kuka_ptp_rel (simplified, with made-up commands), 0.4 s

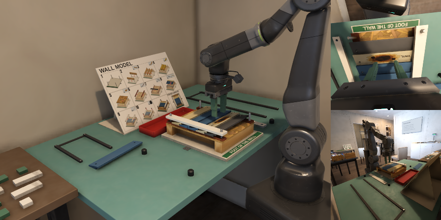R joints -22 8 106 0 66 8, 380 60 101, 0 -1 -100, -24 97 -1, 46. Torso joints 298. Base. Camera -444 788 534, 80 -48 -36, -53 -85 -5

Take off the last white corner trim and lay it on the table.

PTP_REL {A1 -13.87, A2 1.15, A3 -0.73, A4 0.04, A5 -0.46, A6 13.86}
